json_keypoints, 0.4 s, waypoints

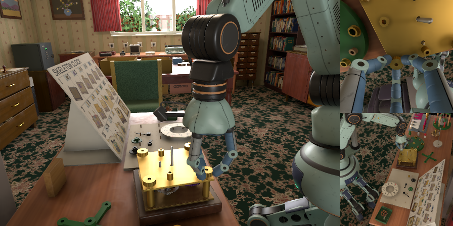R 272 400 93, 0 0 -100, -33 -95 0, 19, tips 0 -18 146, 15 9 146, -15 8 146. Base. Camera 200 816 360, 32 -89 -33, -94 -33 -2
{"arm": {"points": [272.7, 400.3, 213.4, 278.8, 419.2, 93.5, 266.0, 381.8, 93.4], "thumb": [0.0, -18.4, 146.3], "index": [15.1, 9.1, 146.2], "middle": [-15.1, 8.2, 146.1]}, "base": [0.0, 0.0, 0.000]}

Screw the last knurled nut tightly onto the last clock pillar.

{"arm": {"points": [272.7, 400.4, 214.4, 278.2, 423.4, 94.5, 266.6, 377.6, 94.4], "thumb": [0.0, -21.6, 146.4], "index": [18.4, 10.3, 146.3], "middle": [-18.9, 10.9, 146.8]}}
